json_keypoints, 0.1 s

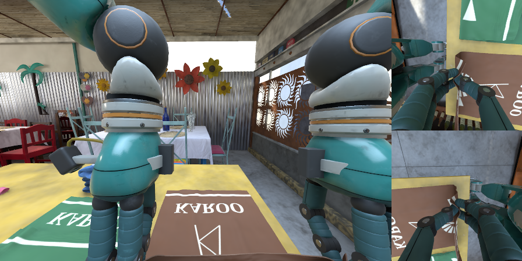R 321 -163 922, -15 1 -99, -99 0 15, 0, tips 0 -4 146, 12 5 147, -12 4 146. L 319 68 928, -16 1 -99, 99 -1 -16, 0, tips 0 3 146, 12 -5 147, -12 -5 148. Base. Head 0 10. Camera 201 0 1098, 99 0 -17, 0 -100 0
{"right": {"points": [339.2, -165.0, 1040.7, 331.0, -163.3, 920.6, 311.3, -163.4, 923.6], "thumb": [0.0, -4.3, 145.9], "index": [11.5, 4.8, 147.4], "middle": [-11.5, 3.8, 146.1]}, "left": {"points": [338.1, 66.8, 1046.2, 328.8, 67.5, 926.2, 309.1, 67.6, 929.4], "thumb": [0.0, 2.8, 145.6], "index": [11.5, -5.0, 146.8], "middle": [-11.5, -4.8, 148.0]}, "base": [0.0, 0.0, 0.000], "head": [0.000, 0.174]}

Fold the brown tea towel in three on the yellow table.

{"right": {"points": [357.0, -165.0, 1042.1, 344.6, -163.3, 922.3, 324.9, -163.4, 926.0], "thumb": [0.0, 22.4, 128.9], "index": [11.5, -17.4, 135.1], "middle": [-11.5, -14.8, 135.6]}, "left": {"points": [355.9, 66.8, 1048.5, 342.4, 67.5, 928.9, 322.8, 67.6, 932.8], "thumb": [0.0, -23.6, 128.5], "index": [11.5, 15.4, 135.6], "middle": [-11.5, 18.6, 135.1]}, "base": [0.0, 0.1, 0.000]}
